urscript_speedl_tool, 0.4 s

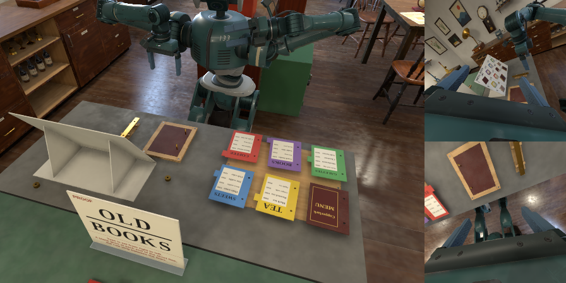R -184 553 1042, 0 100 0, -90 0 43, 110. L 56 373 920, -98 18 -3, 10 69 72, 110. Base. Camera 820, 0 67 74, 100 -1 0

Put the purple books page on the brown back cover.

speedl(in_tool([0.000, 0.000, 0.000, 0.00, 0.00, 0.00]), a=5) # right
rq_move(0) # right
speedl(in_tool([-0.119, -0.185, -0.113, 1.23, 0.29, -1.58]), a=5) # left
rq_move(0) # left
set_base([0.000, 0.000, 0.000])
